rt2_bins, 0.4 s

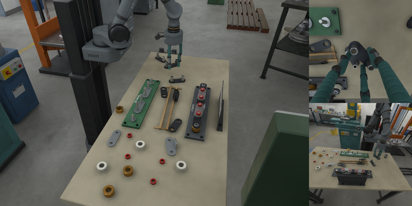R 447 31 938, 1 1 -100, -67 74 0, 52. Base. Camera 652 -1127 1581, -21 76 -62, 97 26 -1

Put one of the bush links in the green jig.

0 86 59 134 128 128 239 167 128 128 128
